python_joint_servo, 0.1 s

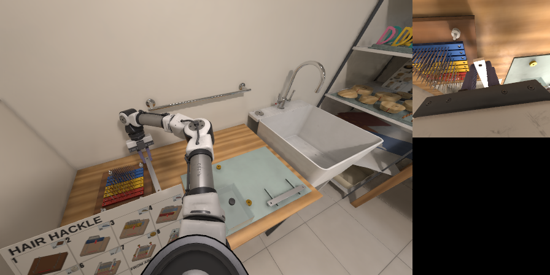R joints 15 95 -99 72 110 -99 36, 749 197 873, -33 -12 -94, 36 -93 -1, 21. Torso joints 619. Base. Camera 253 -15 1418, 74 -14 -66, -18 -98 0
arm.servo_j([0.254, 1.654, -1.732, 1.259, 1.913, -1.730, 0.627])
arm.gripper.move(0.021)
torso.move(0.619)
base.move(0.000, 0.000, 0.000)

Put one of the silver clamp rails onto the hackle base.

arm.servo_j([0.141, 1.621, -1.741, 1.065, 1.931, -1.706, 0.730])
arm.gripper.move(0.000)
